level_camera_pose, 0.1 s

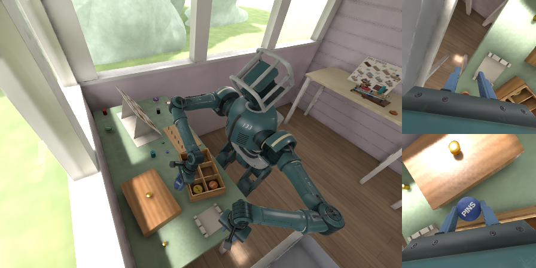R -49 846 485, -36 93 -11, -29 0 96, 49. L 176 792 239, -1 100 0, -75 -1 66, 40. Base. Camera 949, 5 70 71, 100 -8 0
R488711371464593489471500596049 L544698310499600500425499566040 B500500500

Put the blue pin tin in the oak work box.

R491711369464593489471500596039
